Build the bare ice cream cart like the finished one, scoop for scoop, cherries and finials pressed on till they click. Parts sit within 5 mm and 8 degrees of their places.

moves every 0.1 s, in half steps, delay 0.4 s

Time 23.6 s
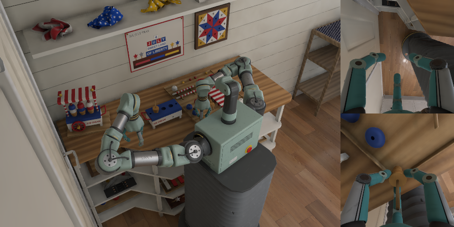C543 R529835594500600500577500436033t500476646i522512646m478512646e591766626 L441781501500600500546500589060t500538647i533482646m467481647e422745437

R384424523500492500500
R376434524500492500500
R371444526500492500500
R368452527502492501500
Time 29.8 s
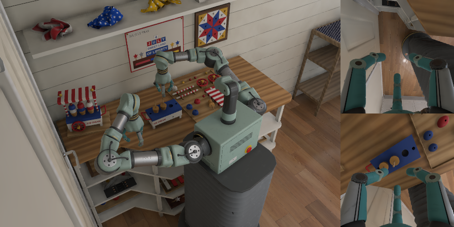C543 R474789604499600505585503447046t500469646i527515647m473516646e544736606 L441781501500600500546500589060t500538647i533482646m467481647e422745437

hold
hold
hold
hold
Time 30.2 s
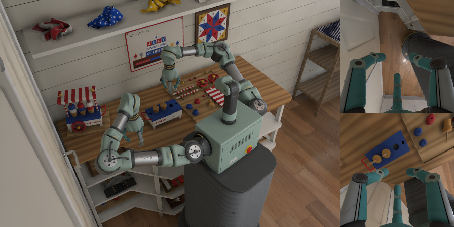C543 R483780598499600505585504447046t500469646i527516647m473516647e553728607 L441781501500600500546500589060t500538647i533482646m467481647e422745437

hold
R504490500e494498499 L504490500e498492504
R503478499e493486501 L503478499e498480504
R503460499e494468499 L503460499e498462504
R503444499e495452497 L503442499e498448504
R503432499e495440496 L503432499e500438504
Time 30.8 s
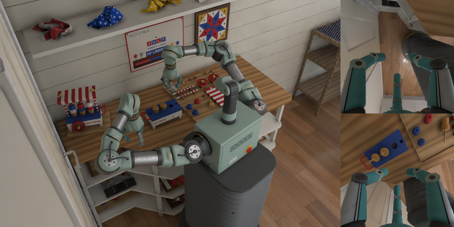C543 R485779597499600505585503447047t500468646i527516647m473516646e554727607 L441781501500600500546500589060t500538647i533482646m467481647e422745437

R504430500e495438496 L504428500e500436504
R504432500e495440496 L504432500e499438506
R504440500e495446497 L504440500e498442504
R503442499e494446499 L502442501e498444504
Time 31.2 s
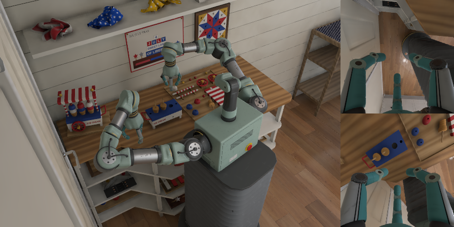C543 R484773597499600505585503447047t500468646i527516647m473516646e554723607 L441775501500600500546500589060t500538647i533482646m467481647e422740437

R503444499e494446499 L502442501e498442504
R503442497e496444500 L503440499e498442504
R505442498e496444500 L504440500e498442504
R505440498e496444500 L504440500e498442504
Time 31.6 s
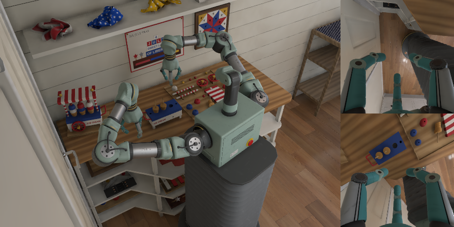C543 R485763597499600505585503447047t500468646i527516647m473516646e554714607 L441765501500600500546500589060t500538647i533482646m467481647e423731438

R504440500e496444500 L504440500e498442504
R504442500e494446499 L503442499e498442504
R503450499e495450502 L503450499e497446501
R503464499e494464504 L503464499e497460501
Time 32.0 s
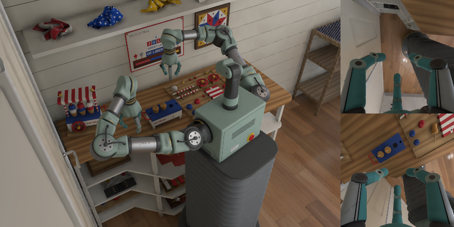C543 R484755597499600505585503447047t500468646i527516647m473516646e554705607 L441757501500600500546500589060t500538647i533482646m467481647e423722438

hold
hold
R504496500
hold
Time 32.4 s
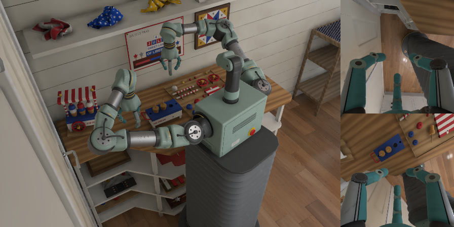C543 R485746597499600505585503447047t500468646i527516647m473516646e554696607 L441748501500600500546500589060t500538647i533482646m467481647e423713438

hold
R515498476485500495500t500495500i505503500m495503500
R528502449467500489500
R544506415447500482500
R555506391429502476500t500498500
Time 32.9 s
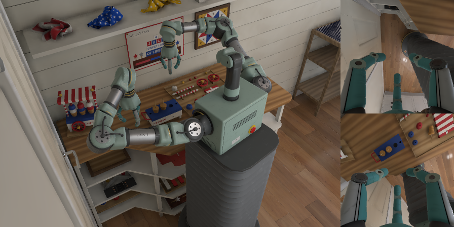C543 R484745597499600505585503447047t500468646i527516647m473516646e554694608 L441747501500600500546500589060t500538647i533482646m467481647e422711437

R565498378420502474500
R571484374413502469500 L504496500
R573464380411500468500
R574448387410500465500
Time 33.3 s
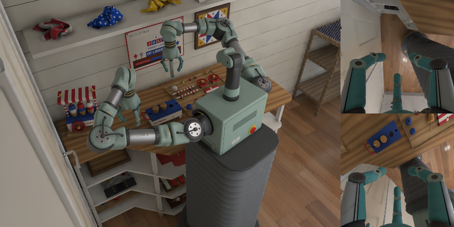C543 R488746589505599488585489448057t500464646i531518647m468518646e554696609 L441747501500600500546500589060t500538647i533482646m467481647e422711437

R573430399411500463500
R572416415411500463500
R569402433412498462500
R566394449412496462500
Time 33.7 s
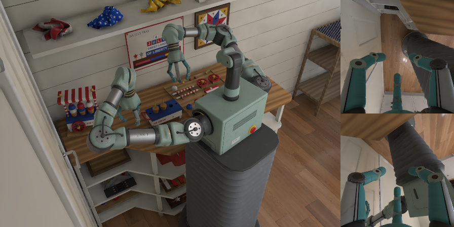C543 R498744569519583447580456459058t500463646i532519647m468519646e555707614 L441747501500600500546500589060t500538647i533482646m467481647e422711437

R563386469413494460500
R556380488413494460500
R551378508413492460500
R545378527413492460500
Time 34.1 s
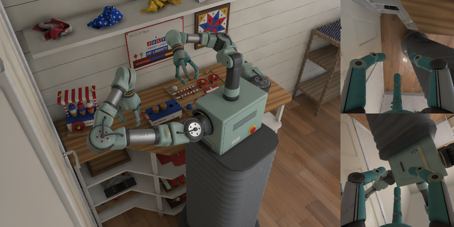C543 R509730555531545417569428487058t500463646i532519647m468519646e557721618 L441747501500600500546500589060t500538647i533482646m467481647e422711437

R540380547413490460500
R533386566413490460500
R529394584413488460500e541556508
R524404601413486460500e543552507
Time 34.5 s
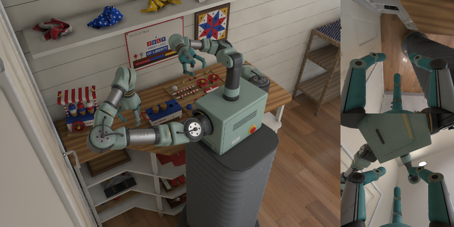C543 R517711552539497408552418525058t500463646i532519647m468519646e560733621 L441747501500600500546500589060t500538647i533482646m467481647e422711437

R517418616412486462500e540546505
R511434629413484464500
R507454638415484465500
R505470646416484468500
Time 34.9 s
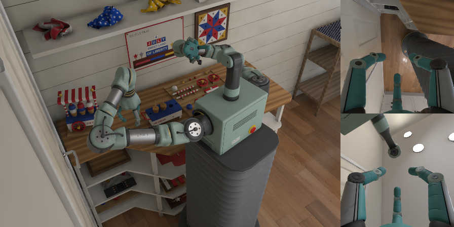C543 R522693563538450422533429562058t500463646i532519647m468519646e565743622 L441747501500600500546500589060t500538647i533482646m467481647e422711437

R504488649418484469500
R502504648419484471500
R501522646420482474500
R500538643421482475500e544536496
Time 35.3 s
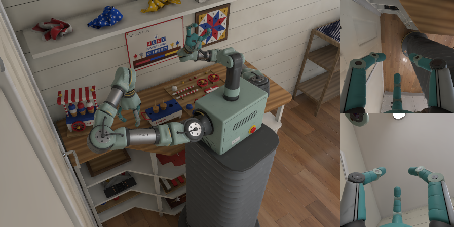C543 R523682583530415456516459590058t500463646i532519647m468519646e571750623 L441747501500600500546500589060t500538647i533482646m467481647e422711437

R500554639422484477500e544534496
R501568632426484479500
R502582624427486482500
R505592617429486483500
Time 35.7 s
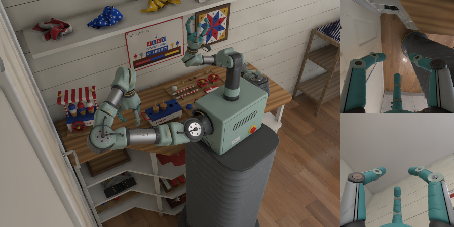C543 R523682607518402498505499600058t500463646i532519647m468519646e578757623 L441747501500600500546500589060t500538647i533482646m467481647e422711437

R508602607429486483500
R508612598430488485500
R510620588432488486500e542524491
R512626578433490489500e539520492
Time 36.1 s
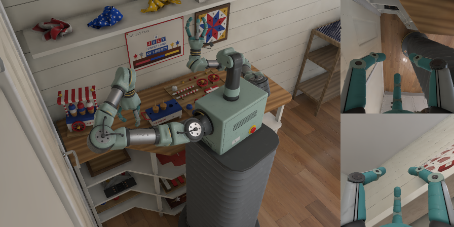C543 R522693628505407537498537593058t500463646i532519647m468519646e585762622 L441747501500600500546500589060t500538647i533482646m467481647e422711437

R515632568433490487500
R517636559433490489500
R520640547434492490500
R523644537436492490500
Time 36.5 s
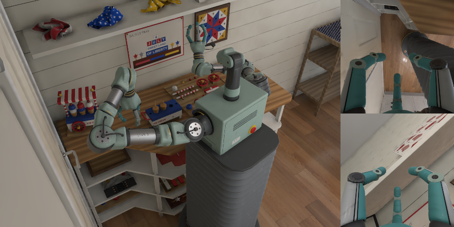C543 R523711645495427568497568573058t500463646i532519647m468519646e592767620 L441747501500600500546500589060t500538647i533482646m467481647e422711437

R526646525438494491500e539516487
R528646515438494491500e539512487
R529646504440496492500e538510489
R532646497440496492500e537512486
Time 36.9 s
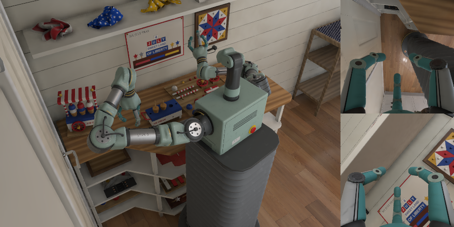C543 R525732655487455588499589545058t500463646i532519647m468519646e599770619 L441747501500600500546500589060t500538647i533482646m467481647e422711437

R535646487440498492500e537512486
R536646479440498492500e537512486
R538642469442498493500e536514484
R540642461443500494500e536516484
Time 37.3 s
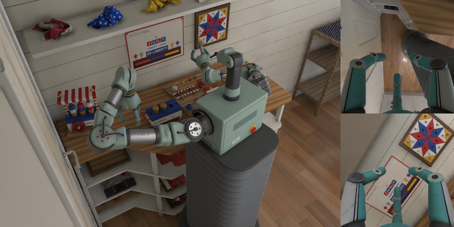C543 R528756658483486597502599515058t500463646i532519647m468519646e606773617 L441747501500600500546500589060t500538647i533482646m467481647e422711437

R543638454444500492500e535516481
R544636448446502493500e536518479
R544634443446502493500e534518478
R544632439448502494500
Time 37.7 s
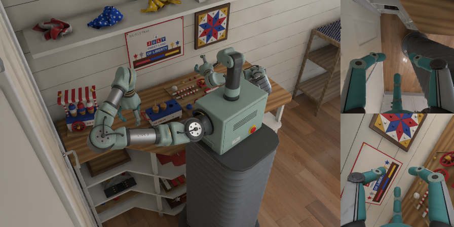C543 R533780655482517597506599484058t500463646i532519647m468519646e612775614 L441747501500600500546500589060t500538647i533482646m467481647e422711437

R545630435450502494500
R544626434454502494500
R538616441460502495500
R532604451469502495500e521526474
